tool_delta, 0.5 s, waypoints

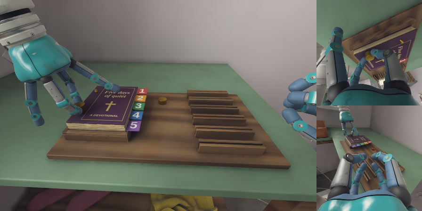R 180 105 167, -79 14 60, 55 59 59, 20, tips 0 -17 123, 17 0 123, 0 16 123, -17 0 123. L -161 166 253, 26 96 8, -34 1 94, 16, tips 0 14 123, 76 0 122, 0 -15 122, -82 0 120. Base. Head 12 34. Camera 233, 0 55 83, 100 0 0

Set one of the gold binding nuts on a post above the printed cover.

R500500500500500500501t500499500i500500500m500500500r500500500 L499500499505500519514t500509500i509500495m500493500r493500495 B500500500
